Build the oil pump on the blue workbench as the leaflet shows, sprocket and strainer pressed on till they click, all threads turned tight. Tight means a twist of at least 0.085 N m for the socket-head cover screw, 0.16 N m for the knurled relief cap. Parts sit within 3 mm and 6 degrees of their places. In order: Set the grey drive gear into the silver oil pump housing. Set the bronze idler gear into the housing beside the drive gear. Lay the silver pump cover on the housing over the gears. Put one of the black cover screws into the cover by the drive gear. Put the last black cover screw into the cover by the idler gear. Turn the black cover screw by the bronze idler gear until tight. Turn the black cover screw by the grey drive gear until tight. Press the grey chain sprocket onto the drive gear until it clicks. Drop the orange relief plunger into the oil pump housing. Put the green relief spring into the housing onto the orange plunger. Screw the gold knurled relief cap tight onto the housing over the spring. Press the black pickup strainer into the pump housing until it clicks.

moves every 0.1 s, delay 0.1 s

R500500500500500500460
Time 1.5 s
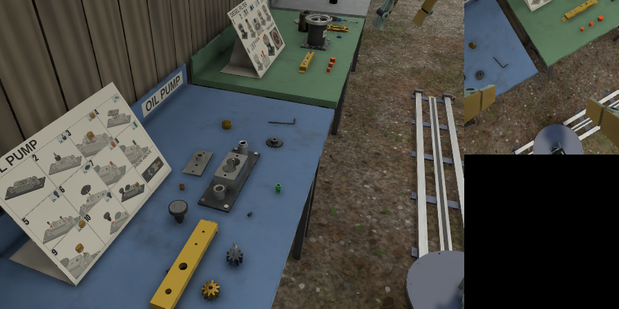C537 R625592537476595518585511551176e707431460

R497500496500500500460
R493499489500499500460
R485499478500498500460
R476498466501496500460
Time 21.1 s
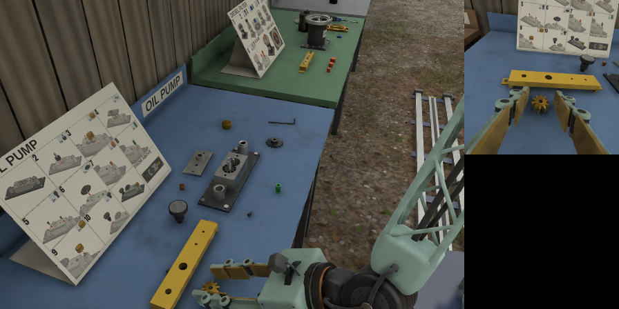C537 R488666364425553541548500588055e600520364

hold
R501500500500500500474
hold
hold
hold
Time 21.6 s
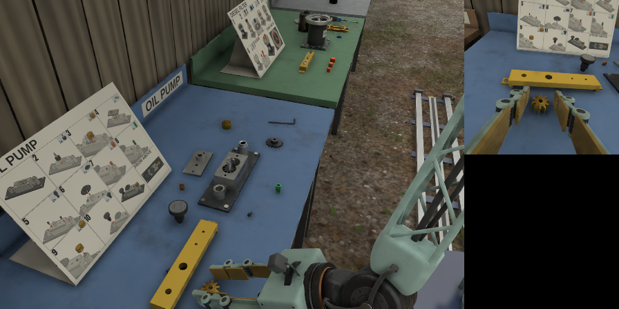C537 R488667364425553541548500588047e600520364

hold
hold
hold
R500500500500500500493
R500500500500500500504
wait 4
R500497500
R500494500
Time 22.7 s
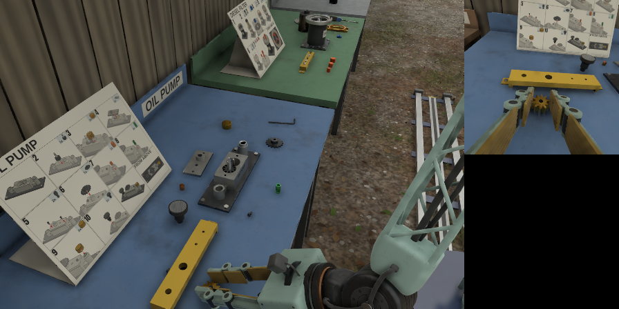C537 R488667364425553541548500588035e600520364

R500487502
R500482506
R502477516500501499500
R503475526499503499500
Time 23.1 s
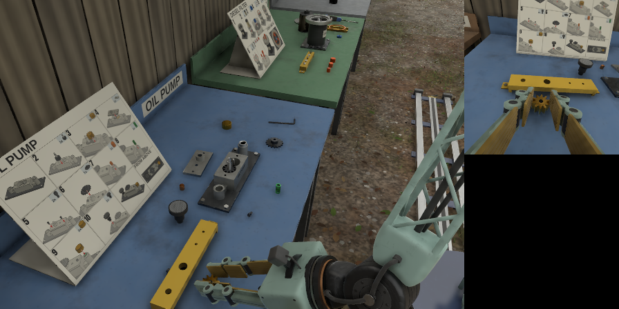C537 R488662365425553541548500588035e602516366

R504476540498509499500
R504478549498515498500
R505481554498520497500
R506481556497524498500
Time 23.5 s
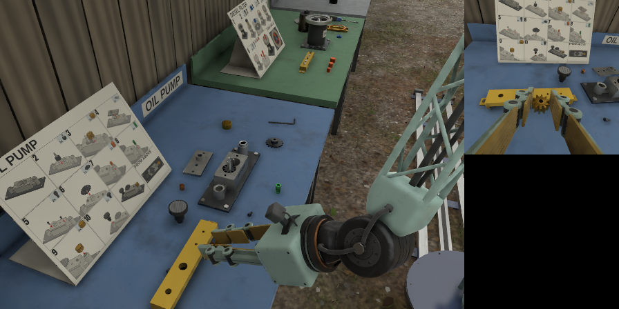C537 R490651382431555547557502582035e603505375

R506483558498526499500
R506484559499527499500
R506485559500526499500
R506486559501526500500
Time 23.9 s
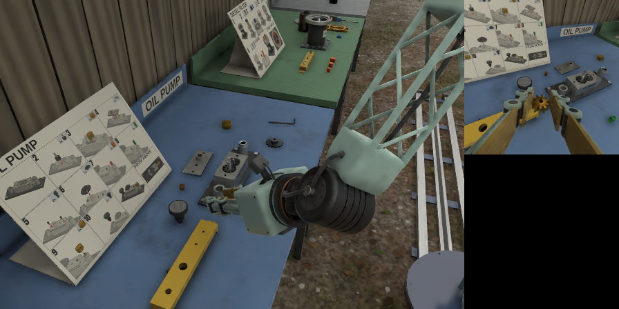C537 R493644407453560565583503556035e599502386

R506487559503525500500
R506489560505525500500
R506493559506524500500
R505497556506521499500
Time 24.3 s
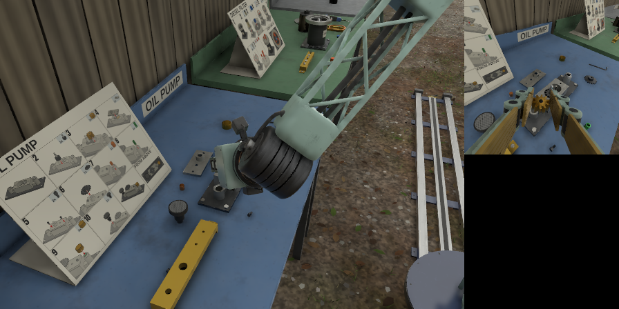C537 R496638433481559578598502522035e591506397

R505502549506517499500
R505509542505512499500
R503518530504506500500
R501524519
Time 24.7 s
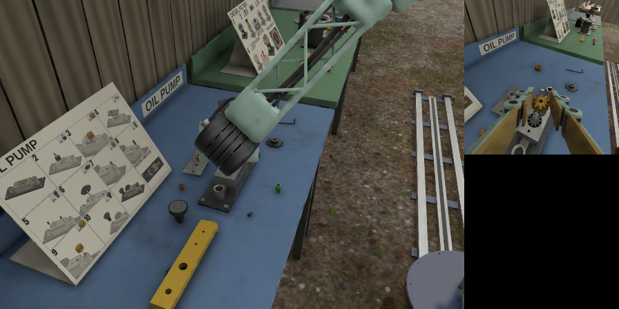C537 R499638455504555584600500495035e582516408

R501526509
R501524503500499500500
R500516500
R500509500
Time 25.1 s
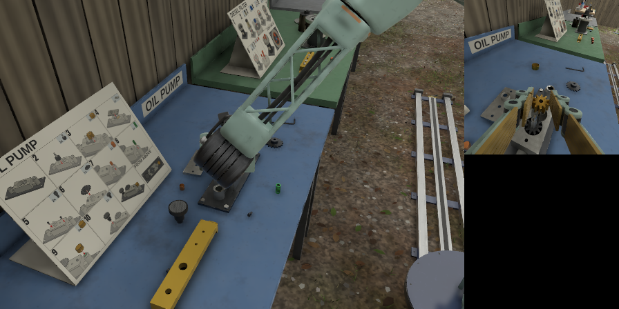C537 R499649460505552585600500494035e577523410

R500503500
R500501500
hold
hold
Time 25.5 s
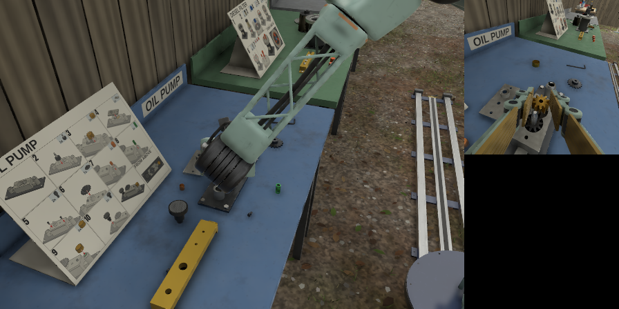C537 R499652460505553585600500494035e577524410

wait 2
R500500500
R500501500501500500500
R501503500
R501504500502500500500
R500504500
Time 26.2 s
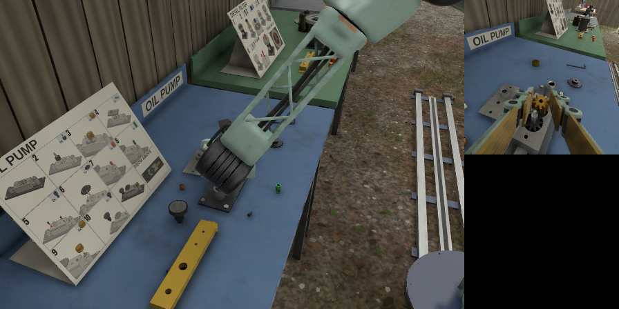C537 R499653460505552585600500494035e576525410

R500505499
R500505500
R500506500
R500506500
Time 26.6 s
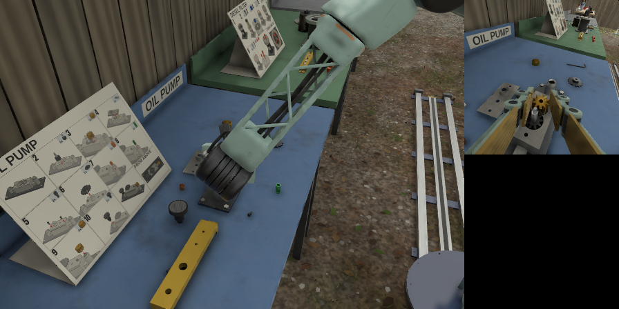C537 R499655460505551586600500494035e576527409

R500505500
R500503500
R500502500
R500501500
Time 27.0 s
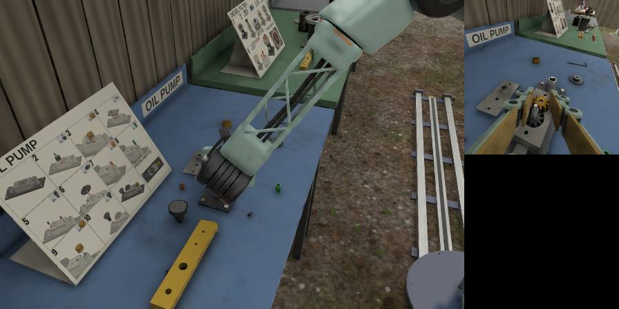C537 R499657460505551586600500494035e575529409

hold
hold
R500500500500500500512
hold
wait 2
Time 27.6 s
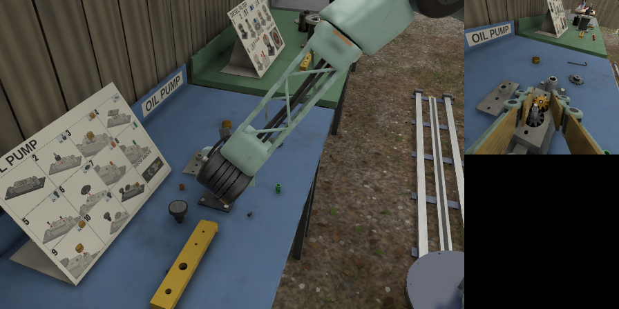C537 R499657460505551586600500494041e575529409

hold
hold
R500497499
R500493498499499500500
R497488499498497500500
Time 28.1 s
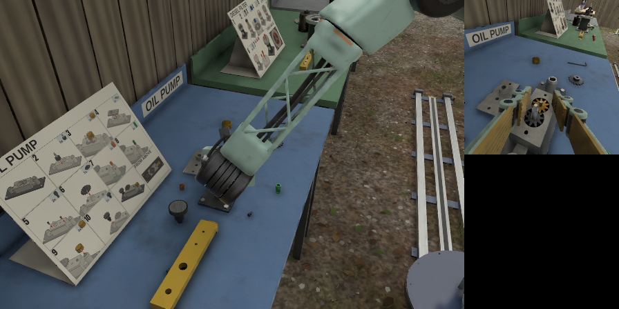C537 R499656460505551586600500494047e575529409

R493486502497495500500
R485490508496492499500
R477494515494488499500
R469499520492484499500
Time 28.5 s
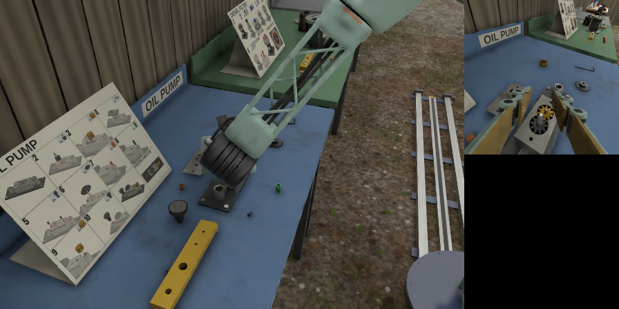C537 R494651462497555583600499504047e578522411

R466503522492482499500
R467508521492481500500
R471511519493482500500
R480509514495486500500
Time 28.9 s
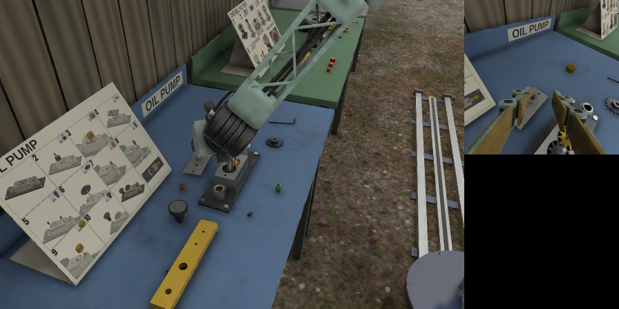C537 R480654471479564574596498529047e579515422

R488509508496491500500
R496506504498495501500
hold
hold
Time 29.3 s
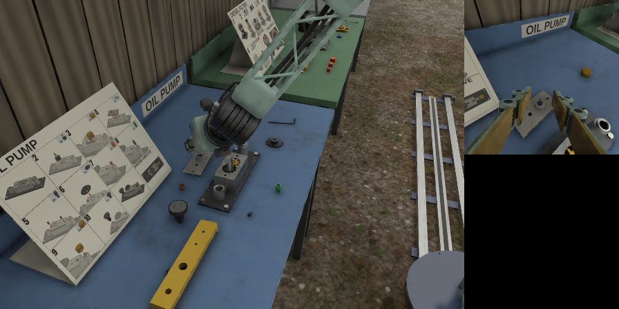C537 R476657475471567569592500539047e579513428

hold
R499505501
R498509502499500500500
R498515504
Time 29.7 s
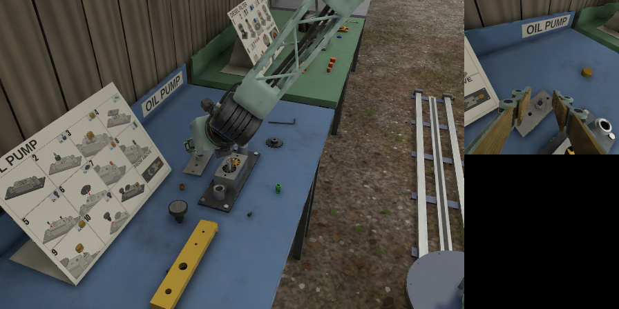C537 R476658475470567568592500540047e579513428

R498517505
R498516505
R498512504
R499508502
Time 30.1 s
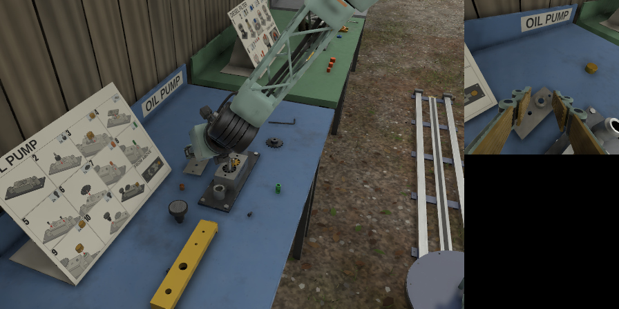C537 R475665477471567568592500540047e576518429

R499506501
hold
hold
hold
R500500500500499500466
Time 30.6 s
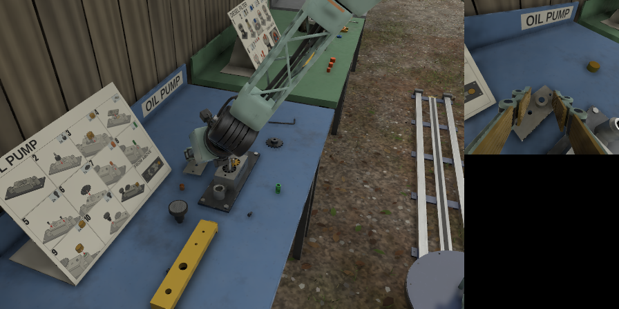C537 R475667477470567568592500540047e575520429

hold
hold
hold
hold
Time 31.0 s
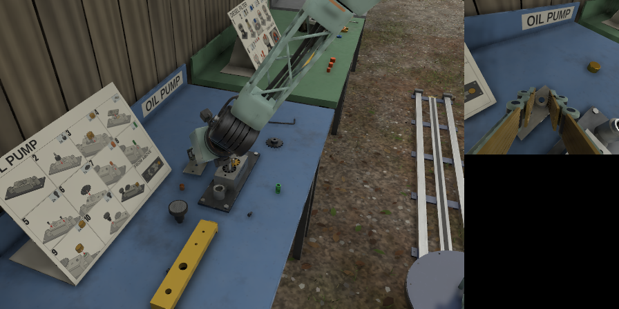C537 R475667477470567568591500541025e575519429

hold
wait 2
R500498500
R500495500498502501500
R500489500494506504500
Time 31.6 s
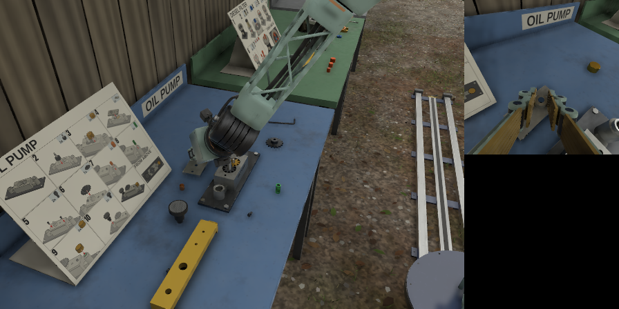C537 R474666477470567568591500541024e575519429

R500484500489510507500
R501482500483516510500
R501483499477522512500
R502484498475526512500
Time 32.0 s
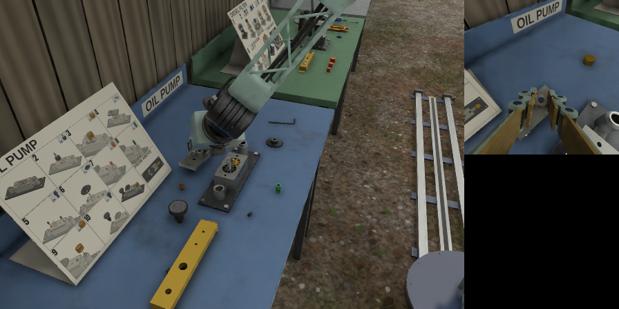C537 R475661477472574562596515525024e579512433

R502485497475528512500
R503486496476529511500
R504486496476531509500
R506488494476532507500
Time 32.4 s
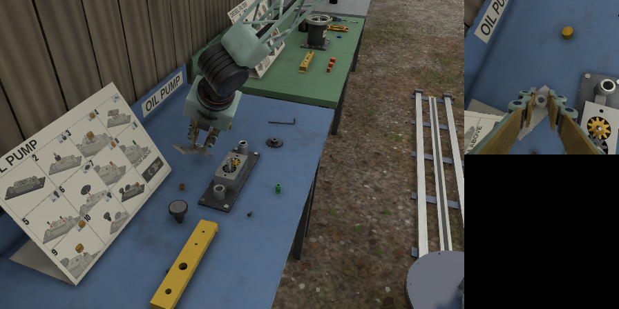C537 R476654476479588543591534476024e584503443

R507489493477533505500
R508489492479533503500
R508490492480534501500
R508491492481534499500
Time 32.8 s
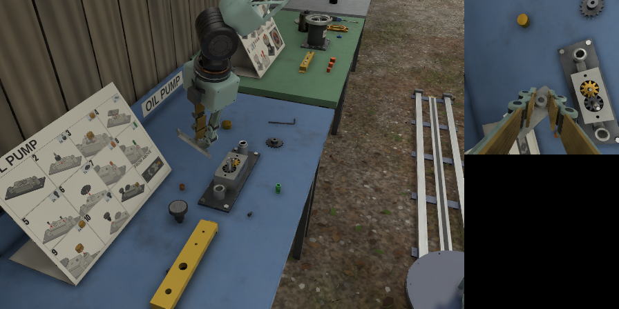C537 R479649473487597521562525426024e587499452

R509492492481533497500
R509493491481533495500
R510492491482534493500
R510492490483535491500
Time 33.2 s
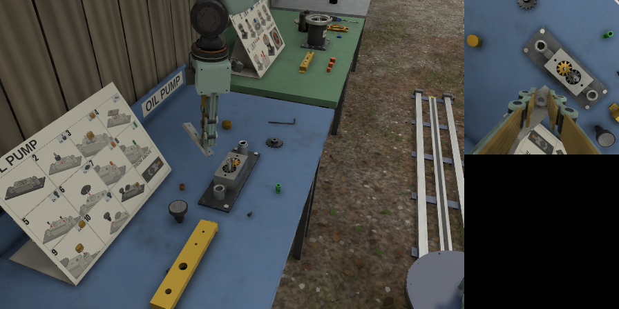C537 R483645469495600500516500401024e587499460

R511493489483535488500
R512494489483534486500
R512494489483533484500
R513493488483531481500
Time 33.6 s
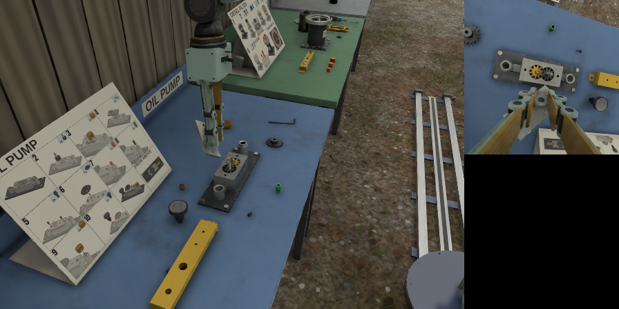C537 R487642465505597476462480410024e586503468

R513494488483530479500
R513498488483528476500
R513500489483526475500
R509507490484521477500
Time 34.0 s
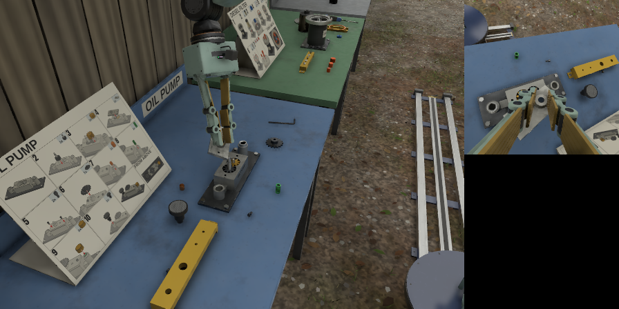C537 R493639460515586451421481442024e582512478

R507510494486516480500
R504511497490510486500
R502509499494505492500
R501504499497502497500
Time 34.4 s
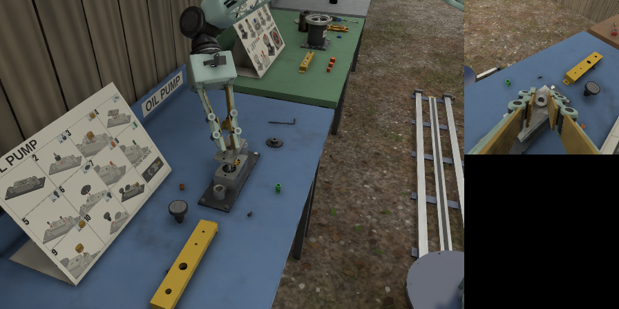C537 R496643457523569432406498466024e576527487

hold
hold
hold
hold
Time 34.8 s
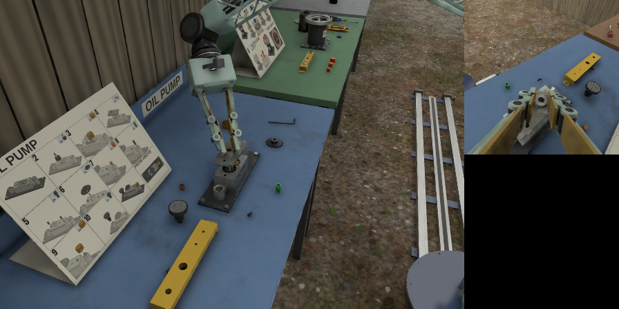C537 R496644456523567429405500468024e575530488

R500501500
R500502500
R500503500501499500500
R501504500
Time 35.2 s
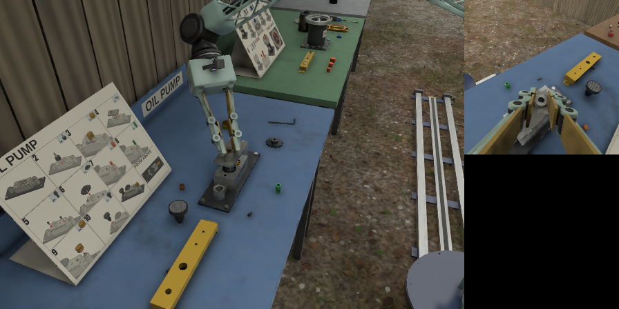C537 R496645456524567429405500468024e575530488

R501505500501499500500
R500505500
R500505500
R500506500
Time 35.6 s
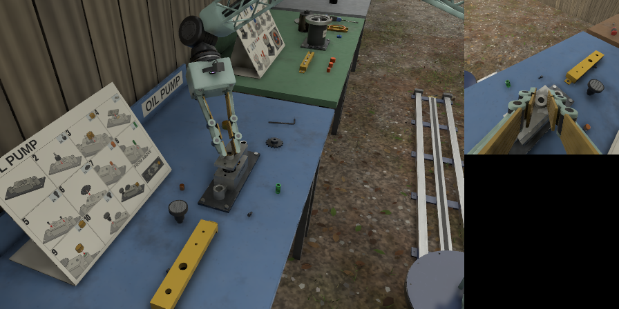C537 R496647456524568431406500467024e574531488

R500506500
R500506501
R500505501
R500505500
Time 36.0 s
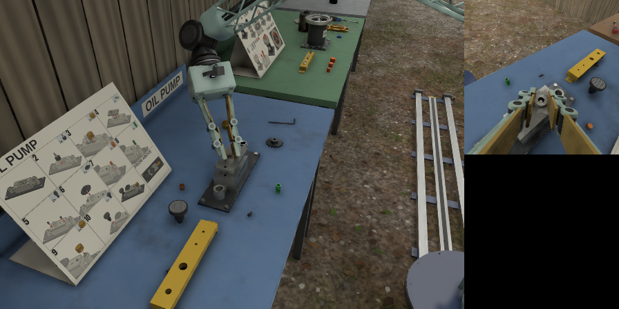C537 R496650456524568430406500467024e574533488

R500505499
R500505500
R500505500
R500505500
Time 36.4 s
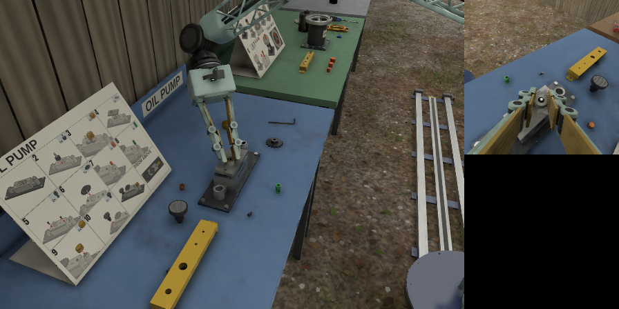C537 R496652456524568431406500467024e573534488

R500505500
R500505500
R500504500
R500503500
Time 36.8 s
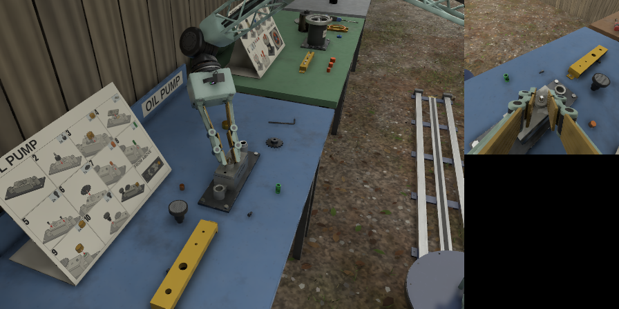C537 R496654456524568431406500467024e573536488

hold
R500501500
hold
hold
R500501500500500500511
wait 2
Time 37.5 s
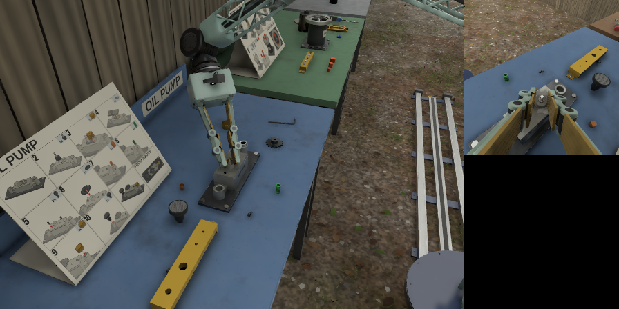C537 R496655456524567430406500467026e573536488

hold
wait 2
R500497500
R500493501500499501489
R499484502500497503500
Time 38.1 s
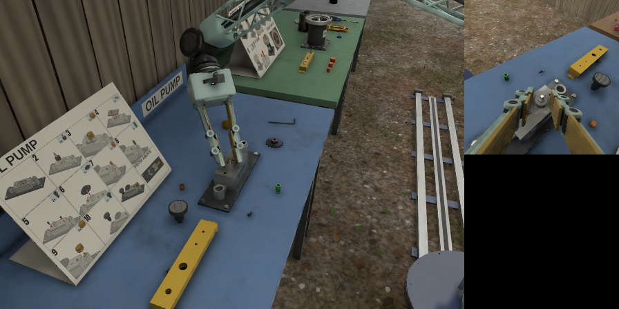C537 R496654456524568430406500467035e573536488

R498478502500494507500
R497474497500487514500
R496475491500480521500
R492481483500474525500
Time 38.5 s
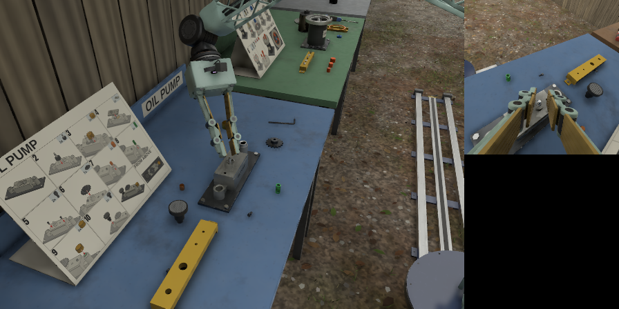C537 R495646457523570433411488457024e575529486

R489487478500471526500
R487494472500470525500
R487498470500470524500
R485500468500469524500
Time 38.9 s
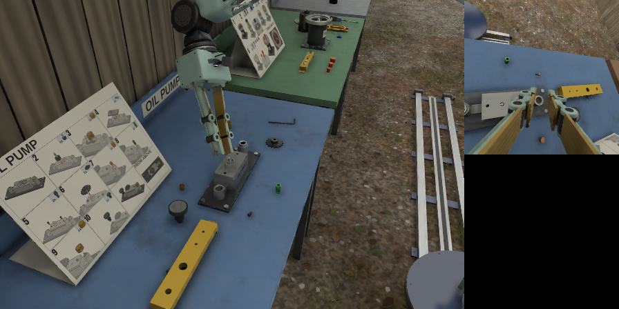C537 R491640447521578442447459426024e577520476

R485502468501469524500
R486503469501469523500
R487504469501468522500
R486505469502468520500
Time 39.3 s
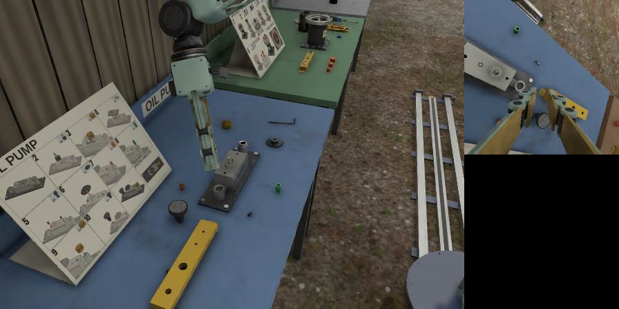C537 R485640433518586452504451413024e576518463

R486505469502467519500
R485506468503465519500
R485507467503464518500
R486506467503464517500
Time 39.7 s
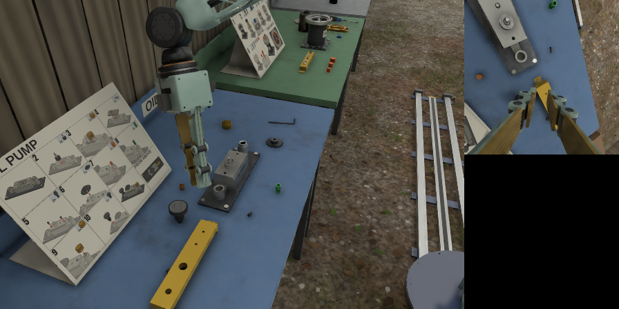C537 R478643420515592463560462430024e574519449

R486507469503464516500
R486507469503464515500
R486507469504465513500
R487508470504465512500
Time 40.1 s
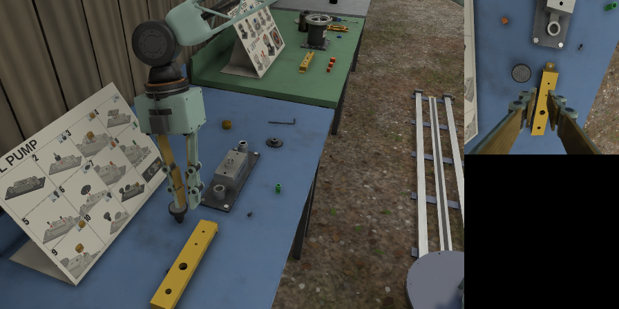C537 R472645405510596474595483474024e573523436

R486508471505464511500
R486509471505462510500
R487512470506461509500
R488513473506462508500
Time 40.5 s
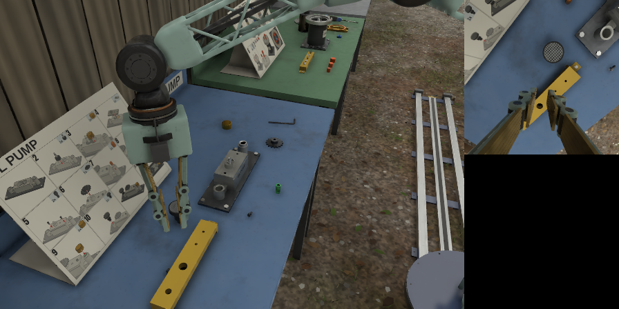C537 R466649392507599486595498530024e571531423

R489514476506463507500
R491517482505469506500
R494517488504477504500
R497514494503487503500
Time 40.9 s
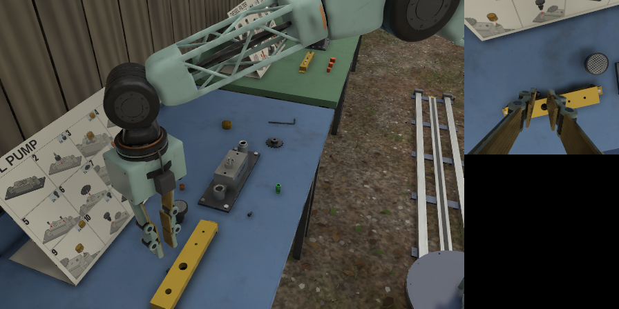C537 R461655382502600497565501576024e570540411

R499510498
R500503500500500501500
hold
hold
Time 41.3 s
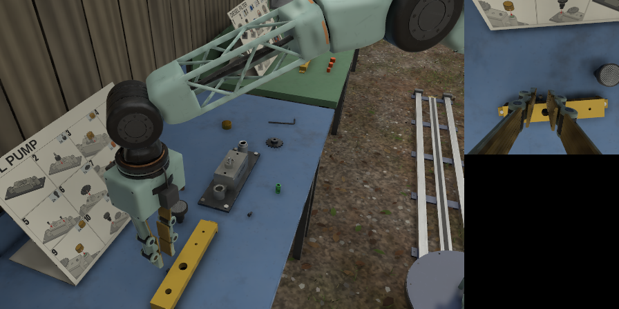C537 R460660381500600500556500583024e570542408

hold
R500503500500500500496
R501506499
R501510499
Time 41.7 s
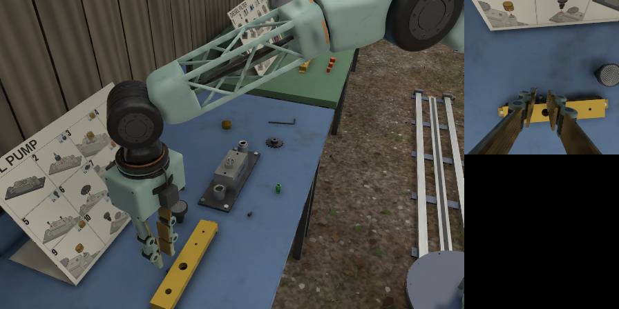C537 R460660380500600500556500583024e570542409

R500512500
R499513500
R500513500
R500511499
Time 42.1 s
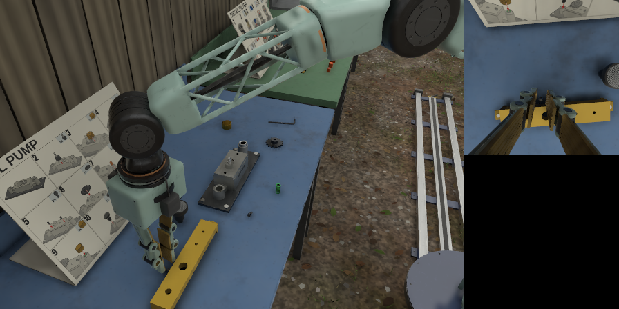C537 R460665380500600500556499583020e569545408

R500510500
R500507500
R500504500
R500502500
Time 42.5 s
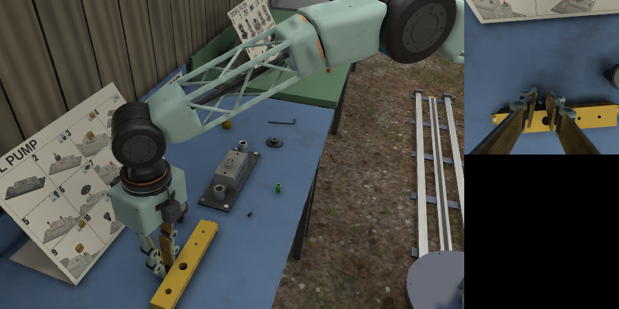C537 R460669380500600500556500583020e568547408

R500501500499500500479
hold
hold
hold
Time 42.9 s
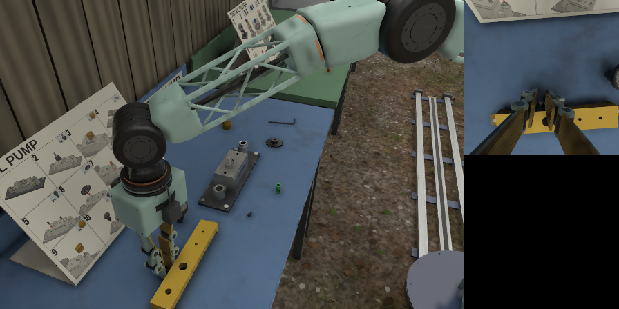C537 R460670380500600499556500583011e568547408

hold
hold
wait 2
R499499501
R497499502
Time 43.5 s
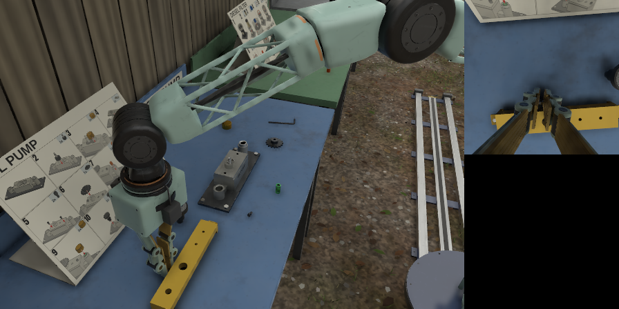C537 R460670380500600499556500583008e568547408

R496499502
R497498501
R498497501
R498497501
